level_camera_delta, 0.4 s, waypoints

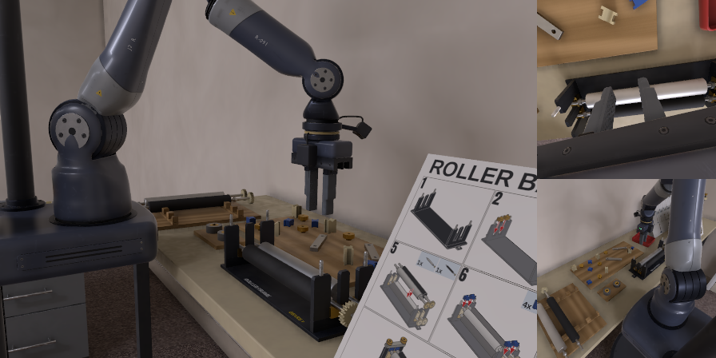R 94 197 859, -1 100 -1, 61 0 -79, 32. Base. Camera 337, 0 17 99, 100 0 0

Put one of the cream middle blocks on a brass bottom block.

R543519538501442500500 B500500500
